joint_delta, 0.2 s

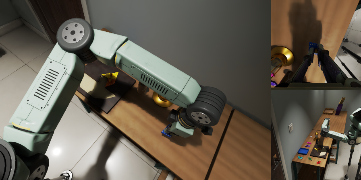R joints 2 108 84 108 71 90 -11, 463 -397 76, 0 0 -100, -98 18 0, 10. Torso joints 558. Base. Camera 304 -237 603, 48 2 -88, 23 -97 10

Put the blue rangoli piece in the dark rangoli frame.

R462493487526499507548496 B500500500
